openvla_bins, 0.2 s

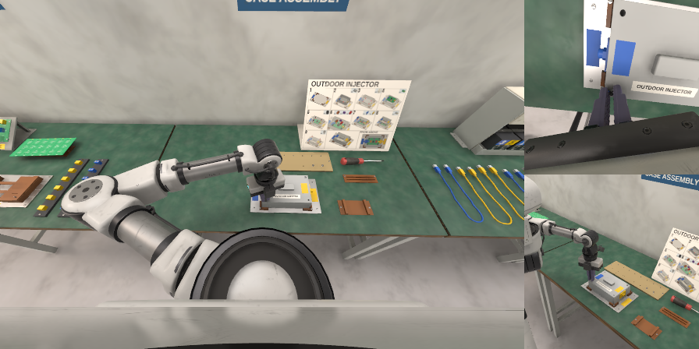R 11 81 622, 0 58 81, 94 -27 19, 8. Base. Head 0 55. Camera 630, 0 -57 -82

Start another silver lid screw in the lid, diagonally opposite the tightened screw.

128 128 128 128 173 193 14 128 128 128 128 128
